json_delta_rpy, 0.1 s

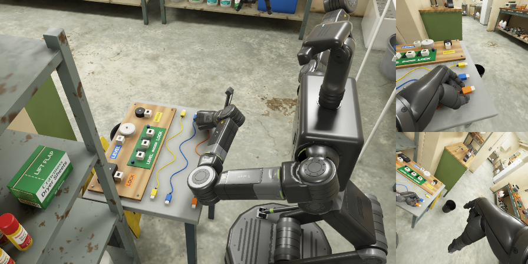R 283 -401 1272, 0 0 -100, 100 0 0, 72, tips 15 -12 123, 15 106 124, 6 44 74, -10 40 66, -21 39 60. L 413 -194 874, 6 -57 -82, -100 -10 -1, 10, tips 16 -29 124, 16 -64 126, 6 -43 74, -10 -40 66, -21 -39 60. Base. Camera 219 808 1910, 15 -66 -74, -98 -22 -1

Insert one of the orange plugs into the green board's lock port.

{"left": {"grip": 0.04, "thumb": {"thumb_x": 0.0, "thumb_y": -2.4, "thumb_z": 0.3}, "index": {"index_x": 0.0, "index_y": 2.2, "index_z": 0.2}}}
